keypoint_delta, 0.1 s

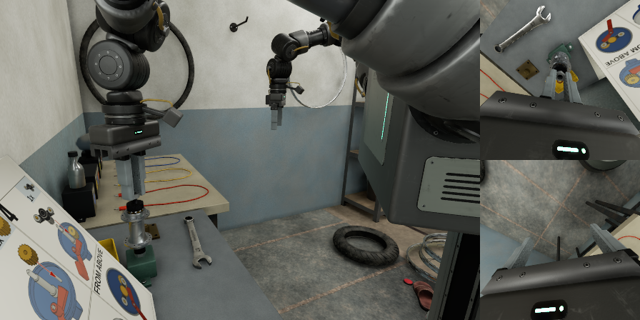R 145 137 1044, 0 100 0, -29 0 -96, 110. L -188 178 446, 0 100 0, -40 0 -92, 16. Camera 1146, 0 26 97, 100 -1 0

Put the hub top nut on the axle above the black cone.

R500500500500500500500500500 L499502499506500515494500486
